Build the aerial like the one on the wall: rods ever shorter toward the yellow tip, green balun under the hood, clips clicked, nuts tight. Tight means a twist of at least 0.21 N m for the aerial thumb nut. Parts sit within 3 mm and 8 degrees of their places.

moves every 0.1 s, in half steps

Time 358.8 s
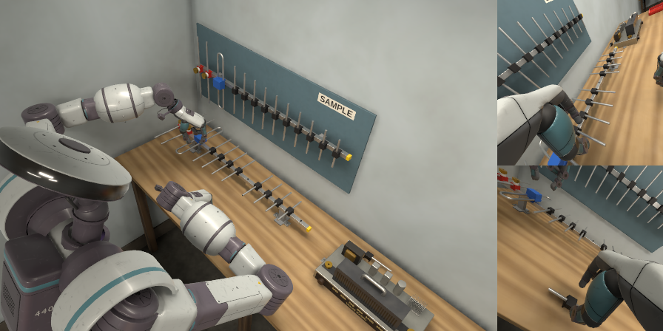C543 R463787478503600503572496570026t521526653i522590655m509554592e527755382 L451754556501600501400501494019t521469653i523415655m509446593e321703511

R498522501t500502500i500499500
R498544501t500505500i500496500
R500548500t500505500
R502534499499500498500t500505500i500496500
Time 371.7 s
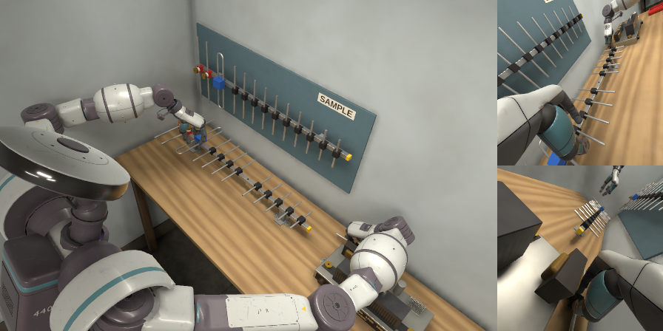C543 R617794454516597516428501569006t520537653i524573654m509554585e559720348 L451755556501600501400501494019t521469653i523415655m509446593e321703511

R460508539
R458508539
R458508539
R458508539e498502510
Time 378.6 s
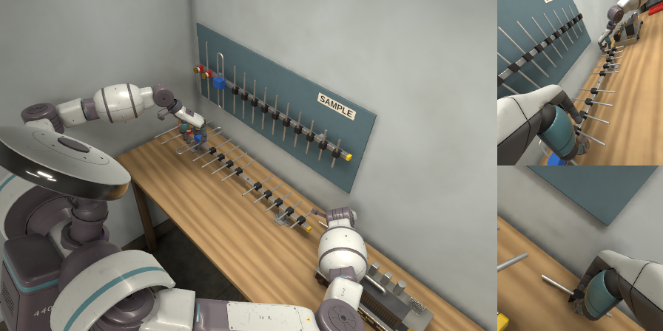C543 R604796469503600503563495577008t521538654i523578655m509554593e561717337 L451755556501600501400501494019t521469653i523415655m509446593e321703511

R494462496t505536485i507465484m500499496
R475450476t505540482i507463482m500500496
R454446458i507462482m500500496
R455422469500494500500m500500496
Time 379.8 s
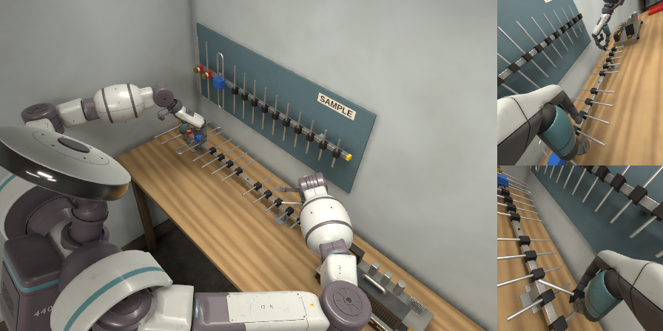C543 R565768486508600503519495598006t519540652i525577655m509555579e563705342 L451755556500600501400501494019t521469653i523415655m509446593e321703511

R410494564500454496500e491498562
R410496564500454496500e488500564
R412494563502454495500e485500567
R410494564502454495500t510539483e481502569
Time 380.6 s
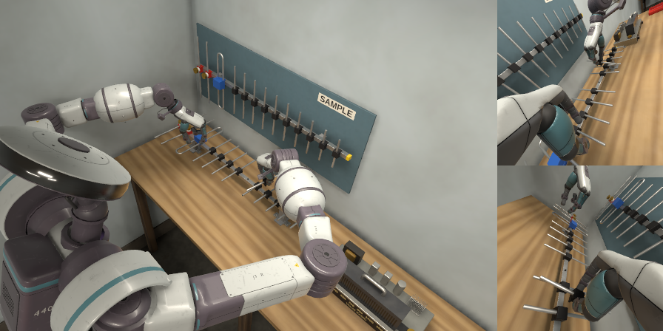C543 R529766512511599511457495590006t521540653i525577655m509556579e555705372 L451755556501600501400501494019t521469653i523415655m509446593e321703511

R408502565503462497500e460514580
R416510559503468497500
R430522549503474497500
R455534532502484499500
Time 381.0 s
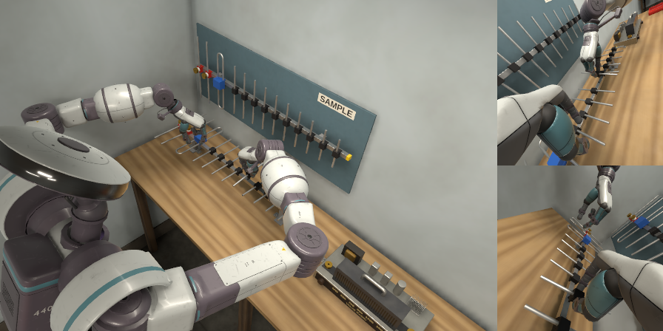C543 R511768524511598515436495577006t522540653i525577655m509556579e547709388 L451755556500600501400501494019t521469653i523415655m509446593e321703511

R478540516502490499500
R495528504
hold
hold
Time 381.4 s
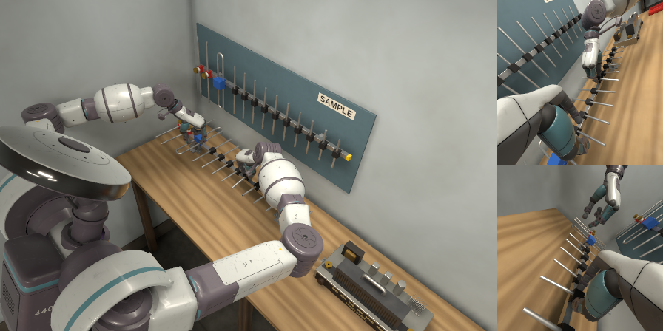C543 R508774527510598516433495574006t522540653i525577655m509556578e544713390 L451755556501600501400501494019t521469653i523415655m509446593e321703511

hold
R499502498
R499506498501504497500
R498510496505506496500
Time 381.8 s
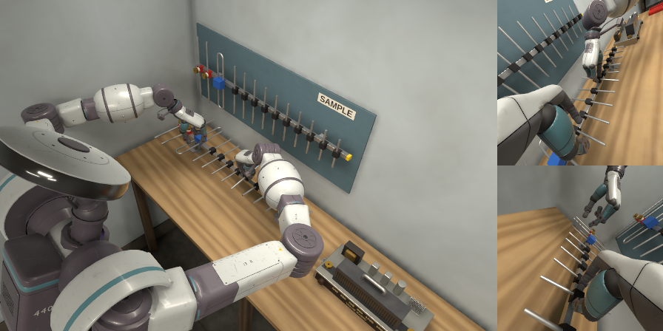C543 R508775526512598517434495575006t522540653i525577655m509556579e544713390 L451755556501600501400501494019t521469653i523415655m509446593e321703511

R498512496507506495500e509496490
R501512497t509539483i506462482
R501508502
R504504505
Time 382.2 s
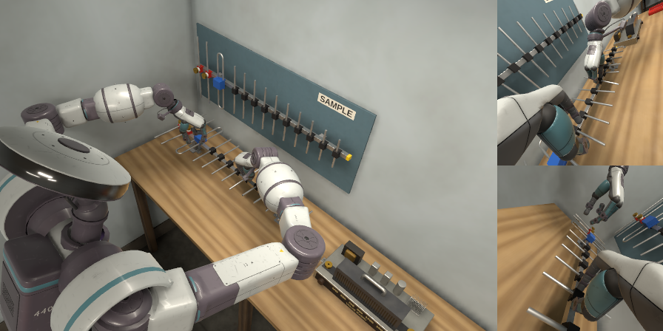C543 R508777526514597519436494576007t525540653i524577655m509556578e545713388 L451755556501600501400501494019t521469653i523415655m509446593e321703511

R508502508497500503500
R509502507489500511500
R510502509482500519500
R508506510481500521500
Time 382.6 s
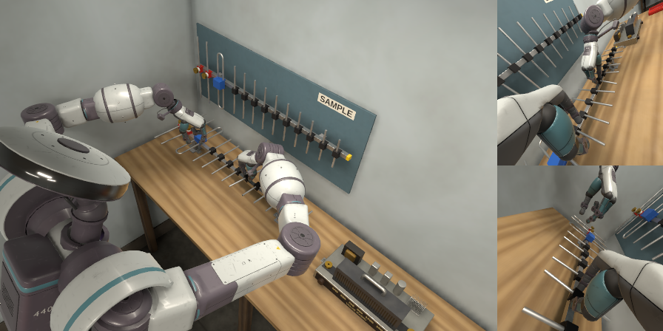C543 R509777527506599512436495577007t526540653i524577655m509556578e543714392 L451755556501600501400501494019t521469653i523415655m509446593e321703511

R508508508484500518500
R504510505489500511500t504539482
R501514502
R500520500
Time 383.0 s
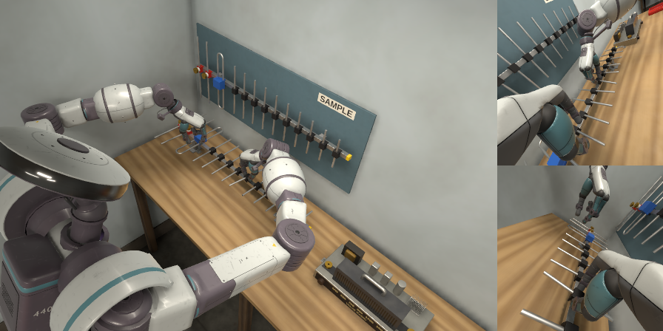C543 R510777528497600504436495577006t526540653i524577654m509556578e539716396 L451755556501600501400501494019t521469653i523415655m509446593e321703511

R500524500501500497500
R502526499t503539483
R503530501
R503532503t501539483
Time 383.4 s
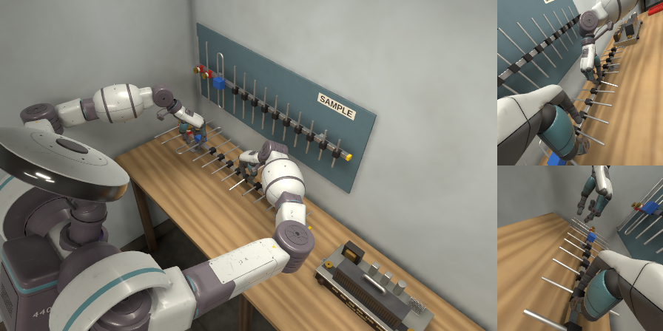C543 R509778527498600505436495577006t526540653i524577654m509556578e539717395 L450754556501600502400501494019t521469653i523415655m509446593e321703511

R506532504e496506502
R506538504
R506540504
R506542504
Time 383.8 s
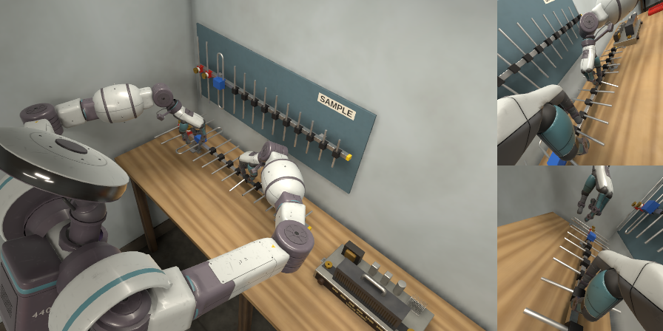C543 R509779527498600505436495577006t526540653i524577654m509556578e539717396 L450754555501600502400501494019t521469653i523415655m509446593e321703511

R504506505
hold
hold
L501500502
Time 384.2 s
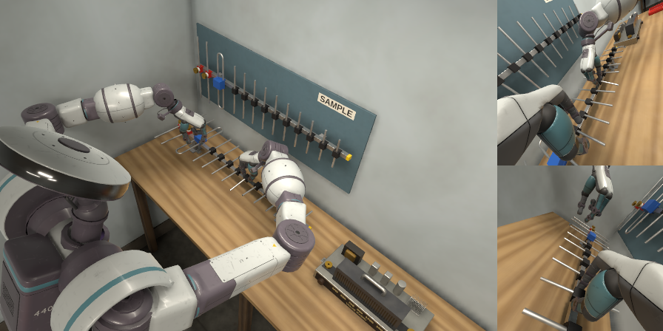C543 R509779527498600504436496577006t525540653i524577655m509556578e539716396 L451755556501600501400501494019t521469653i523415655m509446593e321703511

hold
hold
R505502502
R505494502
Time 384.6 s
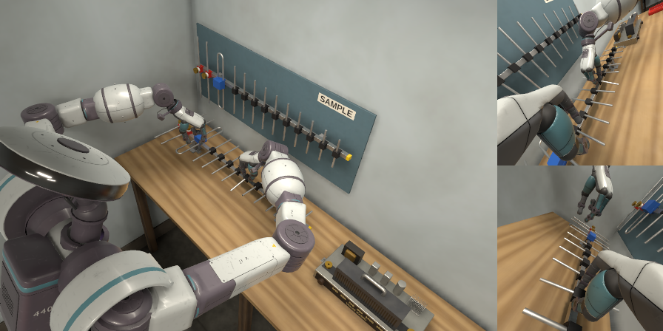C543 R509779527498600504436496577006t524540653i524577655m509556578e539716396 L451755556501600501400501494019t521469653i523415655m509446593e321703511

R503486503
R503480501
R503484501
hold
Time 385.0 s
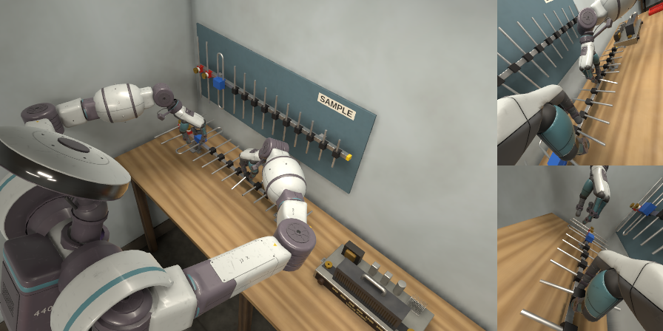C543 R510776528499600504436496577006t523540653i524577655m509556578e540715396 L451755556501600501400501494019t521469653i523415655m509446593e321703511

hold
hold
hold
R496500495501498502500
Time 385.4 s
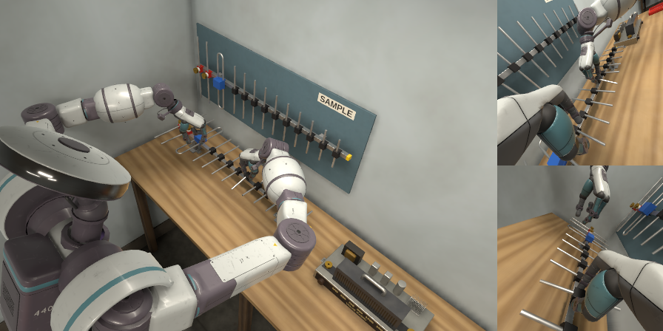C543 R510776528498600505436496577006t523540653i524577655m509556578e540715396 L451755556501600501400501494019t521469653i523415655m509446593e321703511

R494500492503494501500
R494504492503492501500
R497508497501496502500
R498512501
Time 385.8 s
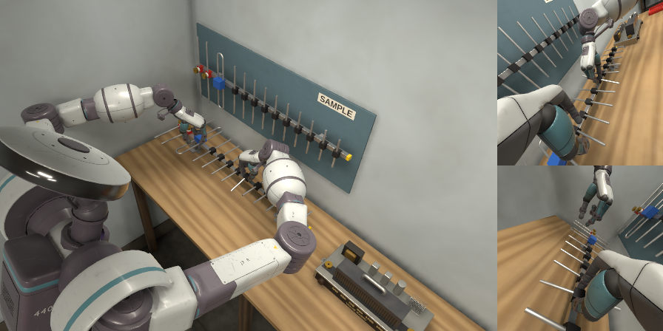C543 R509777526497600506434494575006t523540653i524577655m509556578e540717395 L451755556501600501400501494019t521469653i523415655m509446593e321703511

R502508504
R507504506499500503500
R509502507491500510500
R509504507483500516500e472496538
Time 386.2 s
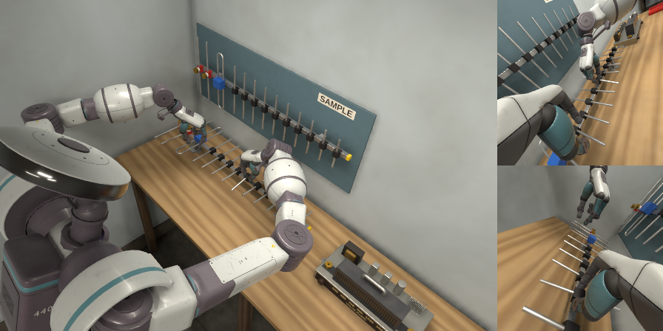C543 R510777527494600503434494575006t523540653i524577655m509556578e538718397 L451755556501600501400501494019t521469653i523415655m509446593e321703511

R508504510480500519500e465494545
R508506508482500519500t505539483e464498543
R502508504489500511500
R497510499495500504500
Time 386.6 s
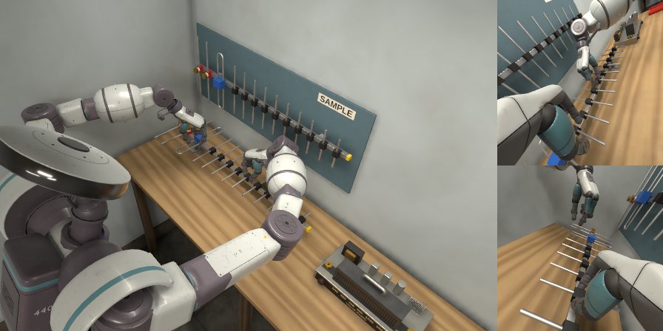C543 R510778528481598491434494575006t523540653i524577655m509556578e532717405 L451755556501600501400501494019t521469653i523415655m509446593e321703511

R498514496
R497518497501500497500
R497522499
R500520500t503539483
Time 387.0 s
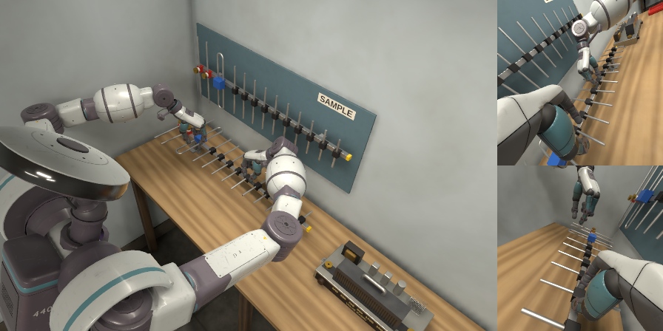C543 R510779528482598491434495575006t524540653i524577655m509556578e532718405 L451755556501600501400501494019t521469653i523415655m509446593e321703511

R500524500
R500528500
R500534500
R500538500
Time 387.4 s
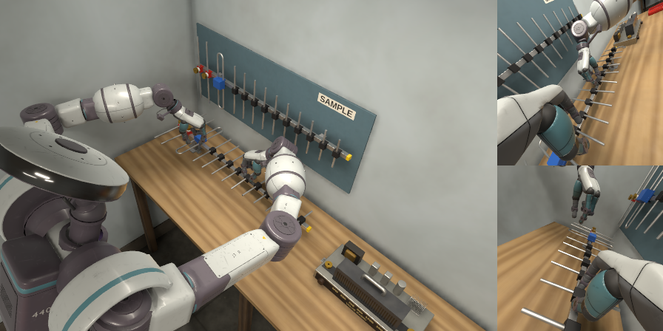C543 R510779528483598491434495575006t524541652i524578655m509556578e531718405 L450754556501600502400501494019t521469653i523415655m509446593e321703511

R502504504
R501504502
L502502506
hold
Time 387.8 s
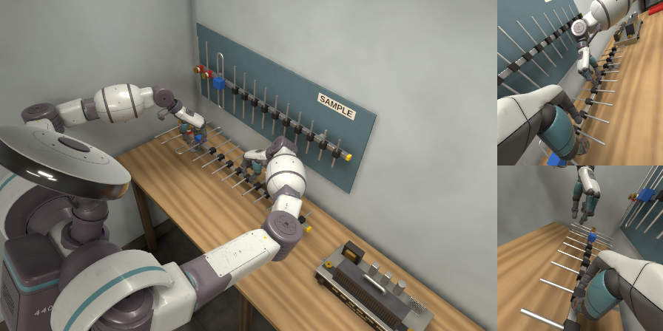C543 R510779528483598491434495575006t523540653i524577655m509556578e532718405 L451755556501600501400501494019t521469653i523415655m509446593e321703511

hold
hold
R500508500t503528490i505472489
R500510500t500508498i501491498
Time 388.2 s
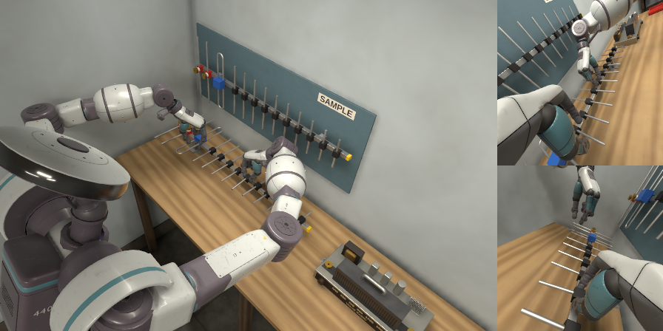C543 R510779528482598491434495575006t523540653i525578655m509556578e532718405 L451755556501600501400501494019t521469653i523415655m509446593e321703511

R500508500t500499500i499500500
Ri499500500
R500504500t500499500i500500499
R500498500t500498500
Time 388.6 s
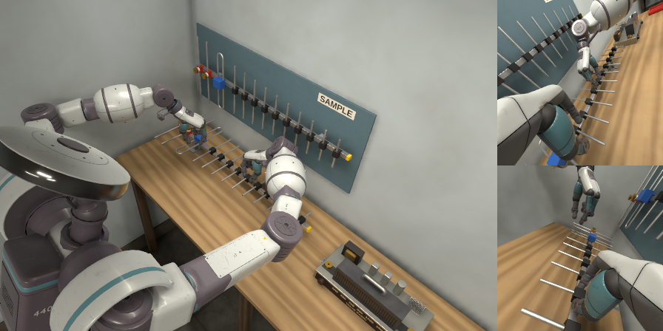C543 R510779528482598491434495575009t523539652i524581655m509556578e532718404 L451755556501600501400501494019t521469653i523415655m509446593e321703511

R496486500505498491500t500496500i499502499
R493474499511494480500t500491500i499506499m500499505
R492466497514494477500t499492501i498506500m500500507
R491470495512494477500t499496501i499503501m500500507e527470478
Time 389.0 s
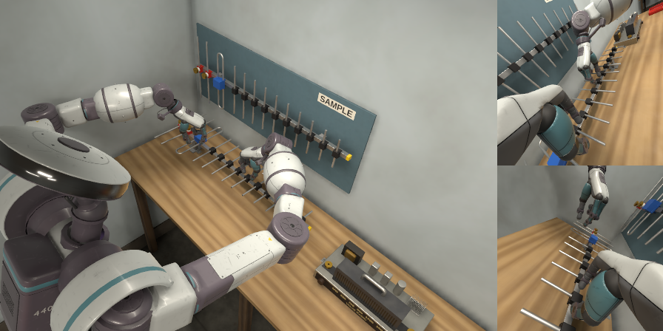C543 R509774528496600498431498573020t522531653i522586654m509556584e536715401 L451755556501600501400501494019t521469653i523415655m509446593e321703511

R495482498509496485500i500499500m500500507e518478486
Ri500498500m500500503
Rm500500503
Rm500500503
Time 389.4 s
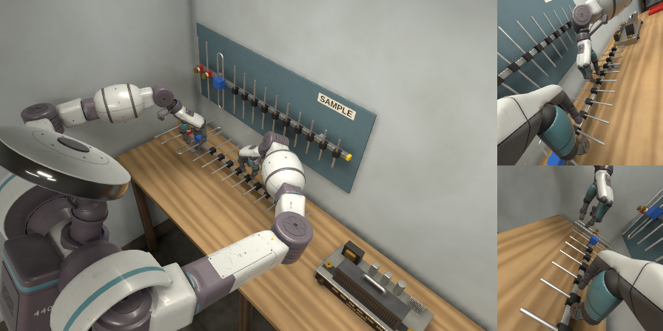C543 R509773528500600501431500572019t522531653i522585655m509555589e538712399 L451755556501600501400501494019t521469653i523415655m509446593e321703511

Rt499502500i500499500m500499504
Rt500506500i501495500
hold
Rt500505500i501495500
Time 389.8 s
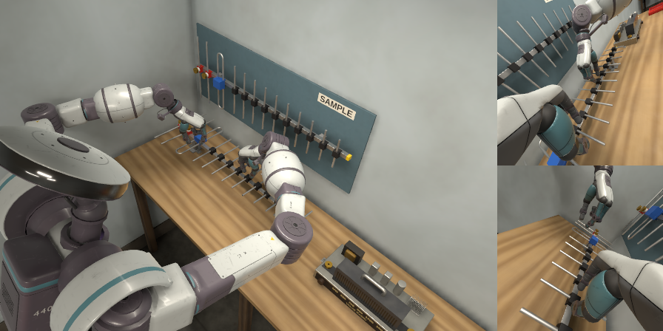C543 R509772528500600501430499572011t522536653i523581655m509554592e538712399 L451755556501600501400501494019t521469653i523415655m509446593e321703511

Rt499505500i500495500
Rt499505500i500495500
Rt500505500i500495500
Rt500505500i500495500
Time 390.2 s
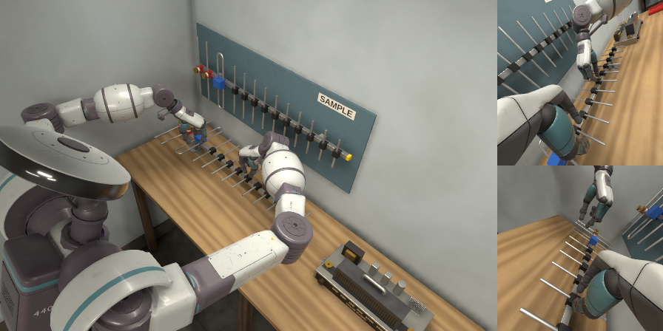C543 R509773528500600501430499572004t521541654i524575655m509554592e538712399 L451755556501600501400501494019t521469653i523415655m509446593e321703511

Rt500502500i500497500
Rt501510497i502490497m500500499
Rt500502500i500498500m500500501
Rt501507498i501493498m500500499
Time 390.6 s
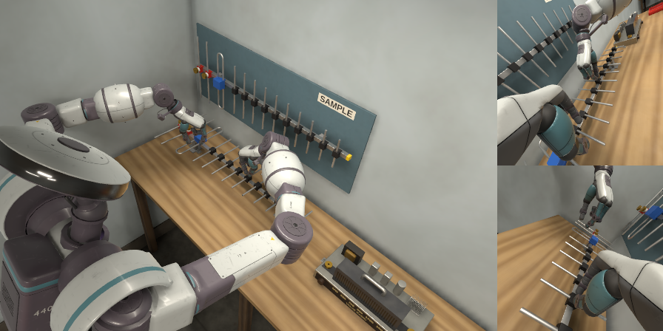C543 R509773528500600501430499572000t522548653i525569654m509554593e538712399 L451755556501600501400501494019t521469653i523415655m509446593e321703511

Rt502516494i503484494m500500496
Rt500498501i500503501m499500500
R500502500i499505502
R500508500t499495501m500500503
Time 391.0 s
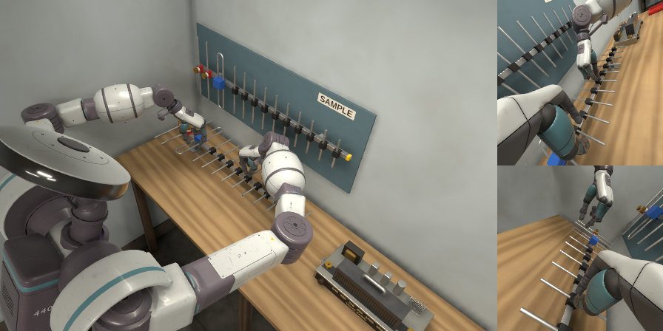C543 R509773528500600501430499572000t522548653i525569655m508554592e538712399 L451755556501600501400501494019t521469653i523415655m509446593e321703511

R500516500t499498500
R500520500t500499500
R500520500
R500520500
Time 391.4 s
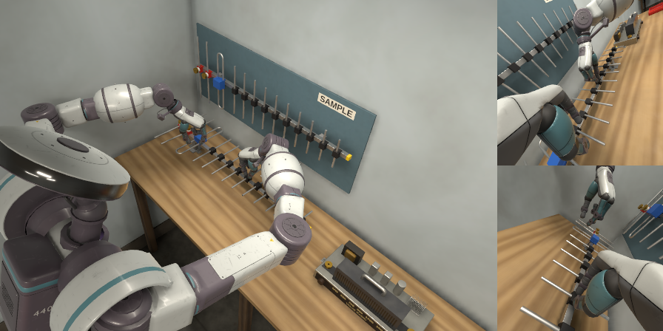C543 R509775528500600501430499572000t521545653i524570655m509554593e537714399 L451755556501600501400501494019t521469653i523415655m509446593e321703511

R502526499
R502530499
R502536499t500501500i500501500
R502542499
